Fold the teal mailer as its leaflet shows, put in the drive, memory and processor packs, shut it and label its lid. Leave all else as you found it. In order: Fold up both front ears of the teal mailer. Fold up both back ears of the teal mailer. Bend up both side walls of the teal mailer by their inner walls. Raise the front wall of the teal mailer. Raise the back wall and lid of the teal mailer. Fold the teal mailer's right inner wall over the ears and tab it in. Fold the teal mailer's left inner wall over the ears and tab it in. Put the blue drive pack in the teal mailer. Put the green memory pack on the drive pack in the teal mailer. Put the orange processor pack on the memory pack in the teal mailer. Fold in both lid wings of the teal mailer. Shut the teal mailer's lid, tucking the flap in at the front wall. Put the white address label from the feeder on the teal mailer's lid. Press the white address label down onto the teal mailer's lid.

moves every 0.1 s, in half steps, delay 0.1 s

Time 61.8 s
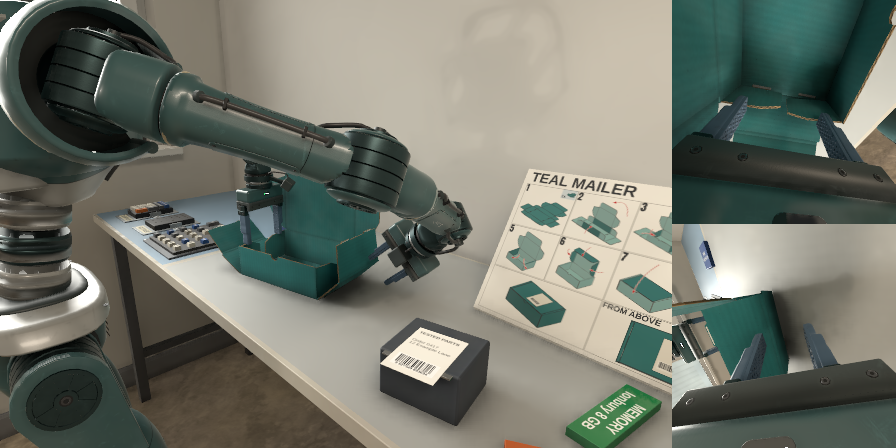C516 R519588465450563559552577462050e507522377 L450587509500600499437500422091e386501533

R490504512
R477504522
R469496532500502500500
R463488535502502500500
R460488539504504497500e504488497
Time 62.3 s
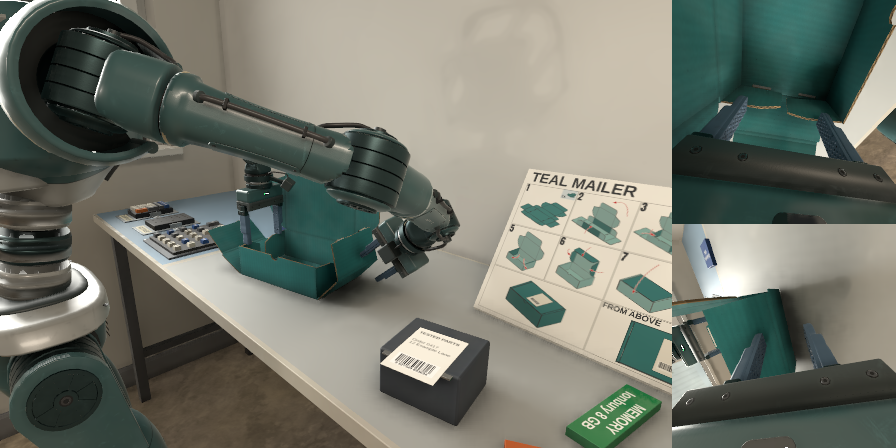C516 R514587470451563560551577462050e507522377 L450587509500600499437500422091e386501533

R456494542504506497500
R456502542504506497500
R460508539503506495500
R465510536495508483500
R475508531489512469500
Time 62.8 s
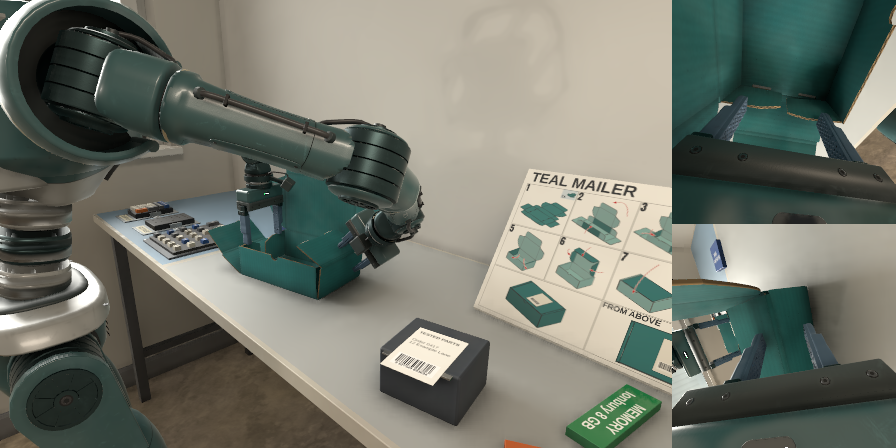C516 R501587480459565564554574460050e508520378 L450587509500600499437500422091e386501533

R488504524485510460500e517416544
R493506517485508460500e513394565
R500506512486506466500e503404568
R501510506487506474500e493422568
R503508506488504478500e485432567
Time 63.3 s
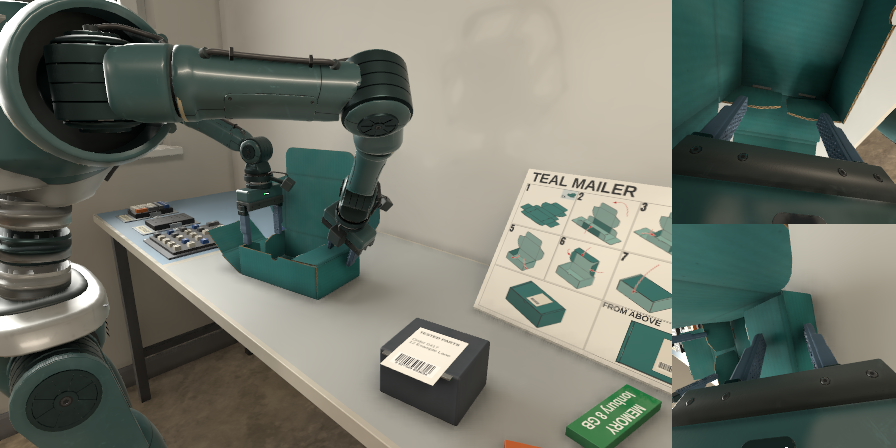C516 R499588483488581558571548448050e510497393 L450587509500600499437500422091e386501533

R501510506488504478500e483450558
R501518504487504474500e491494530
R503522506489504469500e499532508
R507528507486504466500e499552506 Le504514497
R509532507484504462500e494560513
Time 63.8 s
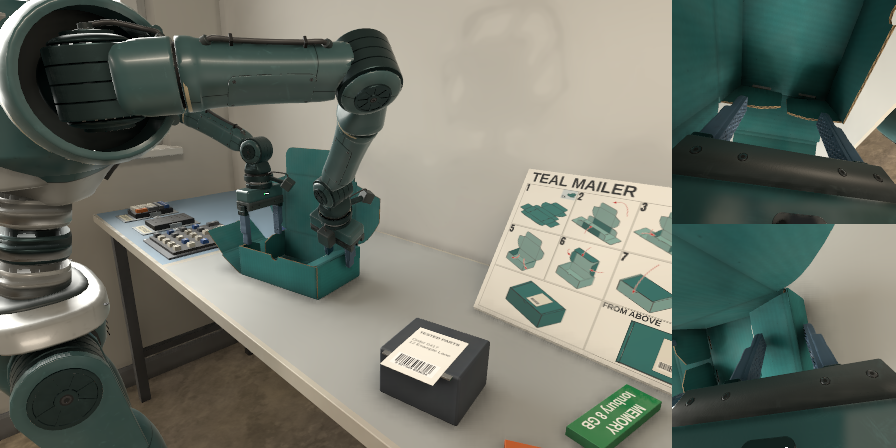C516 R499591484511586549578523442050e508497400 L450587509500600499437500422091e386500533

R507532505484502464500e489554522
R507530503485502472500e488538524
R506524501489502484500
hold
R504508501498500498500
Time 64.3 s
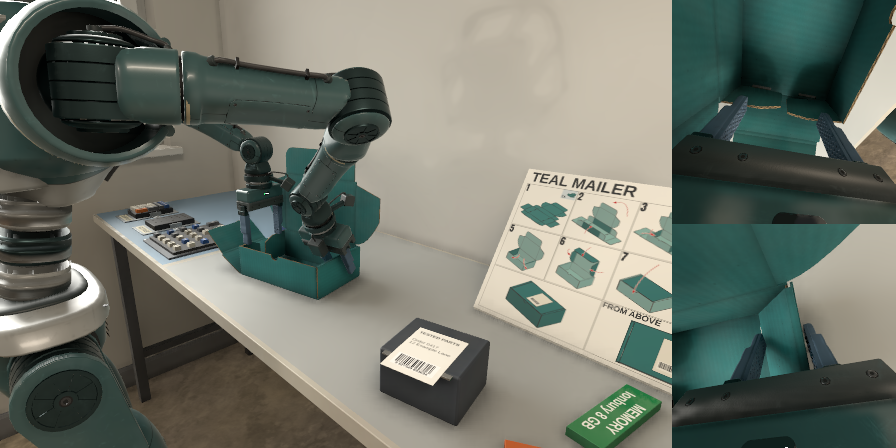C516 R499596484529586541580501440050e505505405 L450587509500600499437500422091e386501533

hold
hold
R504506501500500500460
R508510499500500500460
R512512496498500500460
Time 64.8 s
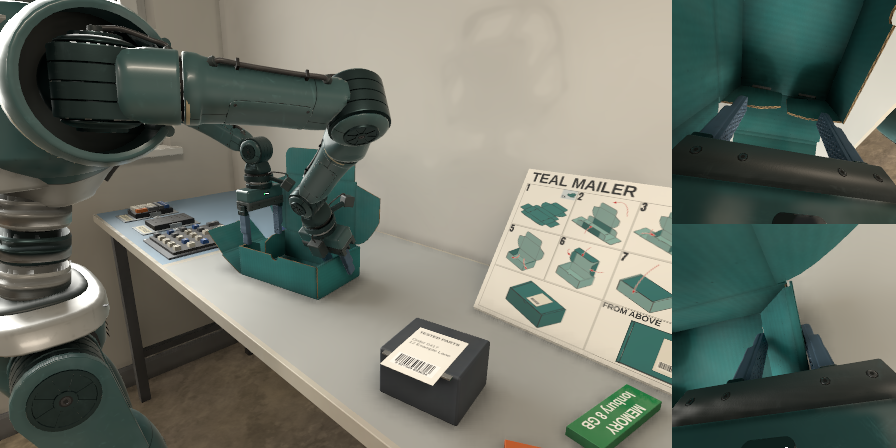C516 R500597484530586541580501440037e505506405 L450587509500600499437500422091e386501533

R511514494498500500490
R510516496500500500490
R513516494498500500490
R515516491496500499490
R515514491495500497490
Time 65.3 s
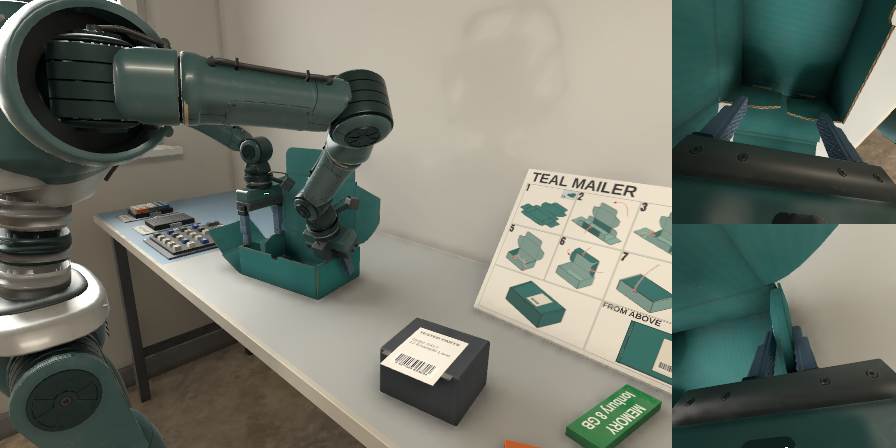C516 R501597483528586542580503440022e506506403 L450587509500600499437500422091e387501533

R513512492495500495490
R513510494495500495490
R511510494493502495490
R510510496493502497491
R508512497495500497493
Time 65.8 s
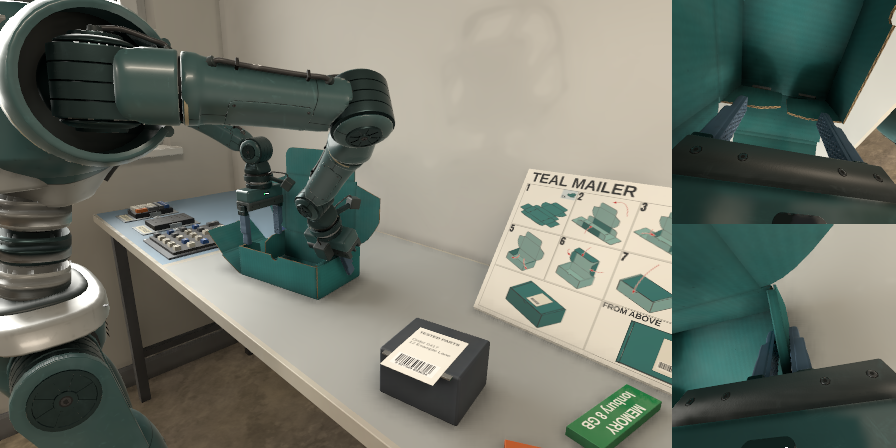C516 R502597482529586542580502440013e506506402 L450587509500600499437500422091e386501533

R506510497495500497494
R506510499498500498495
R504510499498500500495
R504510499498500500495
R504510499498500500507 L496532499498500502509
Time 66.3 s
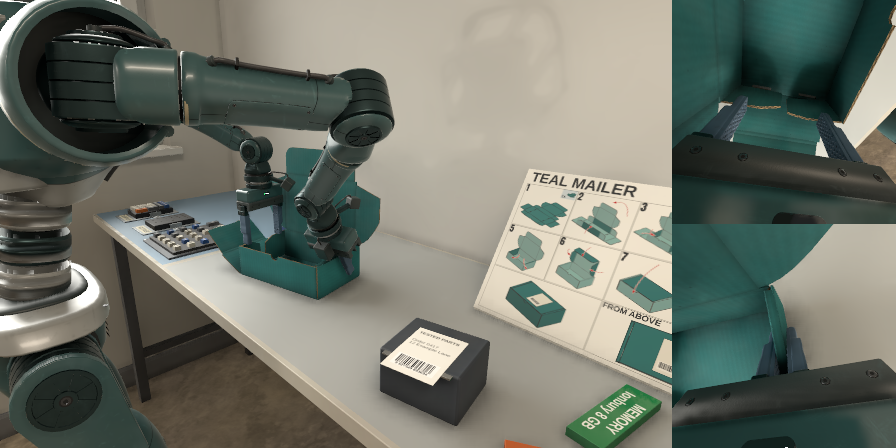C516 R502597482530586541580500440009e506506403 L450587509500600499437500422091e386501533

R504512499 L496524499
R504514499 L496512499
R504520499498500502507 L496494499
R504526499498500500500 L498476498
R504530499 L502464500
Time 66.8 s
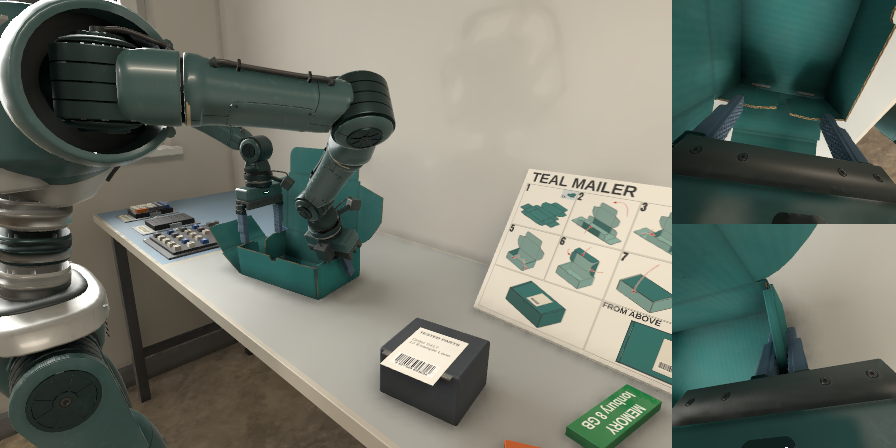C516 R503598482530586541580501440010e506506402 L450586509499600499437499422100e386500533

R502530498 L502470500
R502532498500500500507 L502484502
R500534498
R502536498
R502538500 L502504502
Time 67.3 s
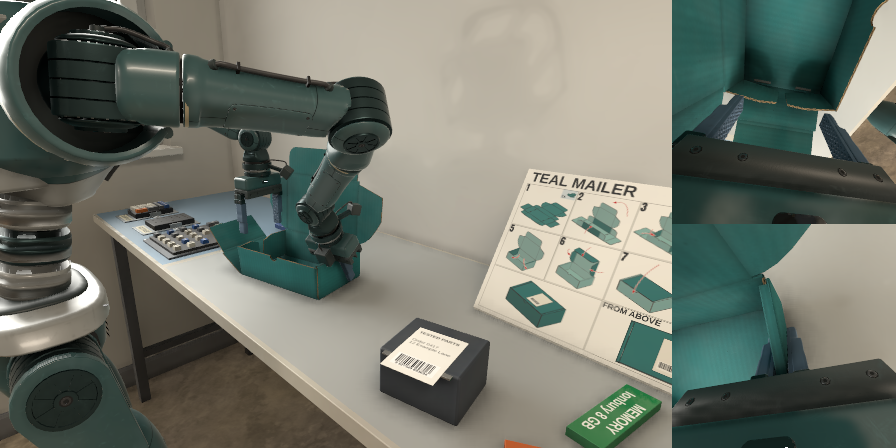C516 R503601482529587540580500440010e506508403 L449580509500600499437499423100e385497534

R502538500
hold
hold
hold
hold
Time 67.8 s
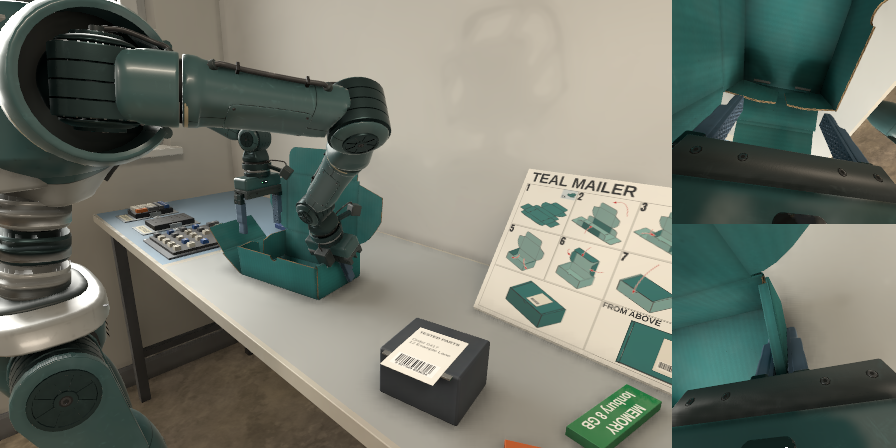C516 R503601482529587539580500440010e505508404 L449580508500600499437499423100e385497534

hold
hold
R502536500504500497521 L501478506498496498460
L498452511493486497460
R506536497501500494500 L487438520485464494460e444474517
R508534497498500490500e493528505 L474442527476444490464e420480521
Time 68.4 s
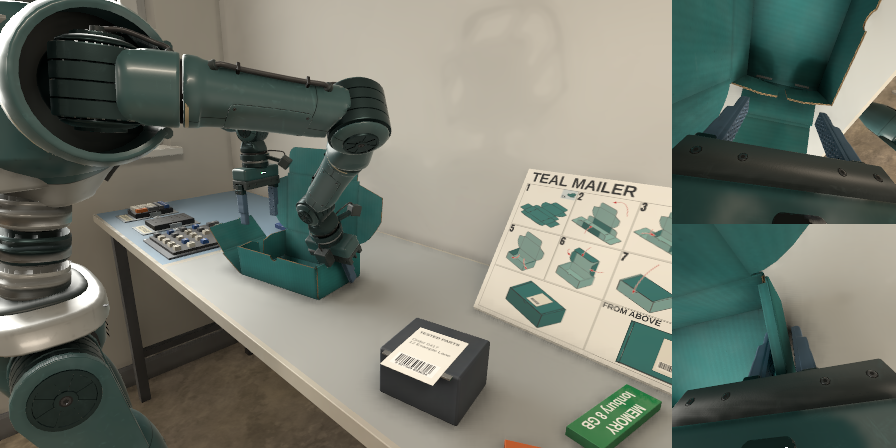C516 R502601482529588539580500440025e505508404 L449573510502600496443497418082e382495535

R510534496496500487500e492534503 L468460530471432487500e406492518
R510532496495500485500e492538503 L468480530469430487500e401508513
R510532496497500484500 L471488531467430487500e400510507
R508532499500500488500 L467496534465430488500
L462500539462432488500
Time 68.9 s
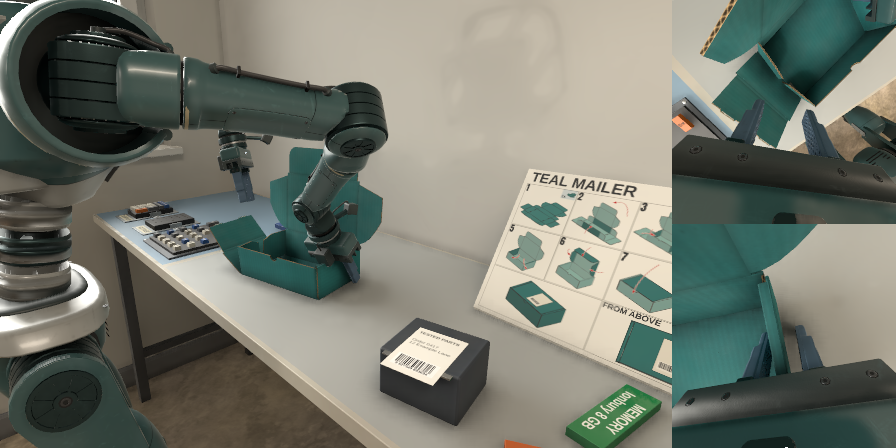C516 R504601481536587533580490441031e505510405 L439565518525594475505473404051e353495538

L459504543458436489500
R504532501505500495500 L456510550453438488500
R502530502508500499500 L453518557449442488500
R501528504511500504500 L449532561447446489500
R497526505513500508500 L451550561449452488500e452520480
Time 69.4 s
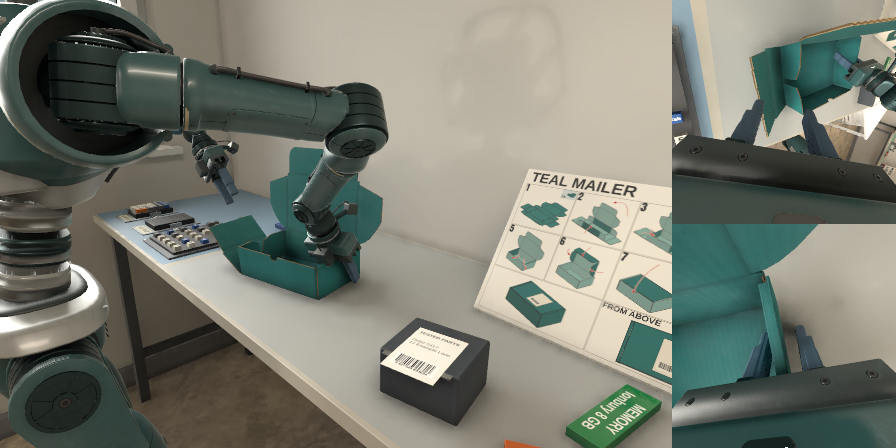C516 R503601481533588535580494441031e505510404 L426568530553575460546435440051e329502533

R497524507516500510500 L463578547464466490500e484524490
R497522507516500512500 L480602526479480495500e514534502
R499520504514502510500 L513610496
R501518504511502506500 L540600475498498500500
L556572460e547558502
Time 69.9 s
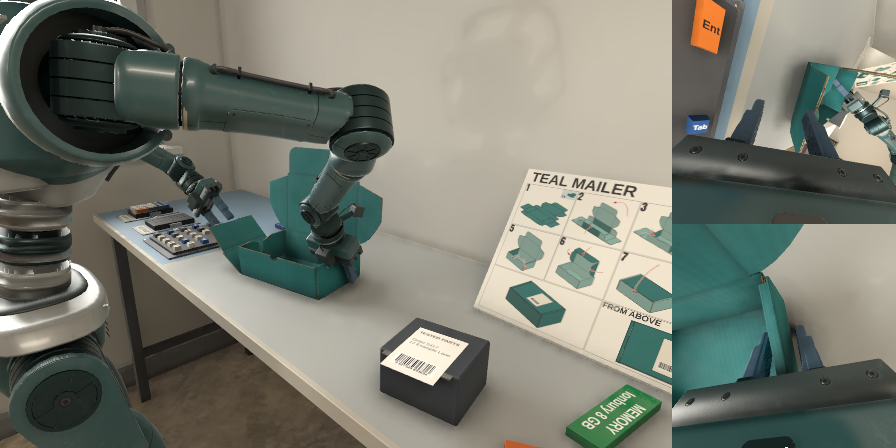C516 R502601483524587542580507440031e506510400 L423589535564564457551423461051e331509533

L559540456e534542498
L559506456
L556478460
R502520500 L553460465
L553456463
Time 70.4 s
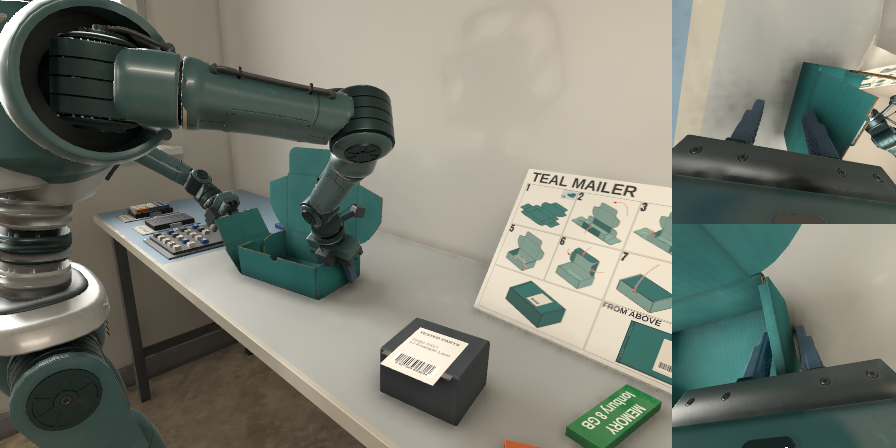C516 R501601483523587544580509440031e506511400 L439592523564564458551423461050e342516534

L556464460498502500500
L559474456498502502500
L559486456503502508500e563478512
L558498460511500514500e579460513
L544506470521496519500e591434511
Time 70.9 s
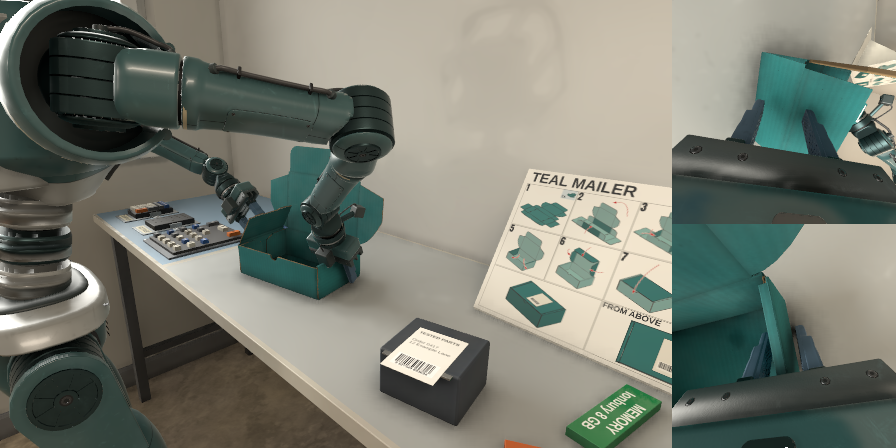C516 R502601483523587543580509440031e506511400 L452586514561568458554426459050e351512537

L529512481530494523500e596414504
Re496516501 L517514495532492523500e598408494
L512516500530490519500e591424485
L507520503532490519500e572456482
L507520503536490518500e545498488
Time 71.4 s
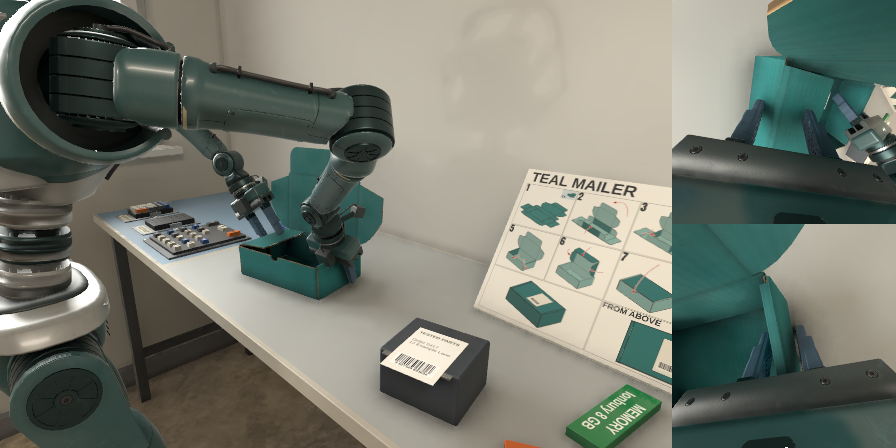C516 R502601483523587543580509440031e507511400 L457589511547587485570453446051e378491536

L507522503539490518500e529532493
Re497520496 L507524503543490515500e529548491
L505526503545490515500e540550485
L505528505545492513500
L505530507542494511497
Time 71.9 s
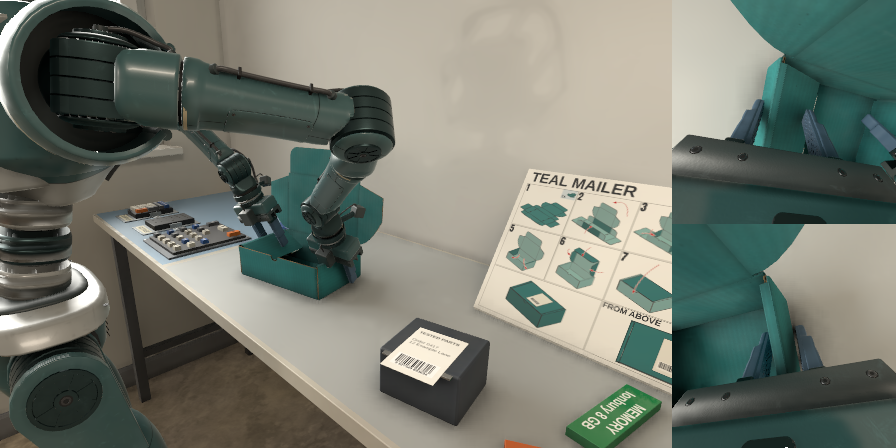C516 R502601483523587543580509440031e507511399 L458594511535591523579485440051e388501532

L503530508536496508500
L503524506525498506500e531528481
L501518504
hold
hold
